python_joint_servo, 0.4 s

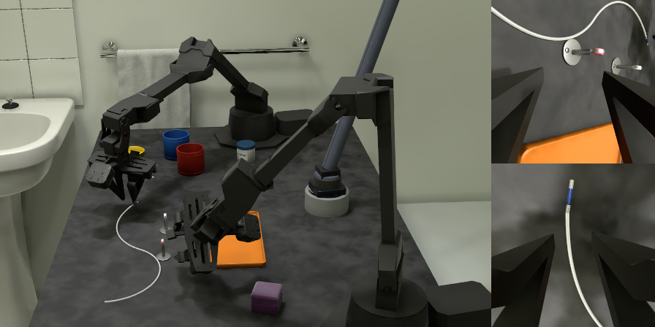R joints 45 50 48 -4 92 -10, 443 -102 35, -6 -17 -98, -83 56 -4, 25. L joints 31 6 134 97 26 129, 367 183 60, 31 -70 -65, -4 -69 72, 40. Camera 513 1371 760, -21 -89 -41, -97 23 -1
right.servo_j([0.793, 0.868, 0.842, -0.072, 1.598, -0.180])
right.gripper.move(0.025)
left.servo_j([0.537, 0.101, 2.334, 1.687, 0.457, 2.254])
left.gripper.move(0.040)

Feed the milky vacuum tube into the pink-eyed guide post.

right.servo_j([0.786, 0.857, 0.909, -0.066, 1.515, -0.207])
right.gripper.move(0.020)
